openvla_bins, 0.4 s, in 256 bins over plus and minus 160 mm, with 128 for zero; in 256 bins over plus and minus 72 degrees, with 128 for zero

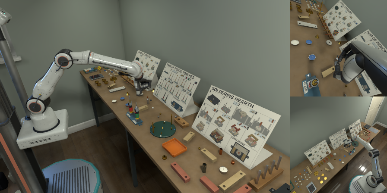R -32 -20 1494, 3 86 51, 33 -48 81, 6, tips 24 46 155, 26 84 157, 9 64 89, -15 60 80, -31 59 73. Base. Camera 827, -7 -88 -48

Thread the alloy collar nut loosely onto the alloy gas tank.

113 137 50 127 112 120 0 128 128 128 128 128 128 128 128 128 128 128 128 128 128 128 128 128 128
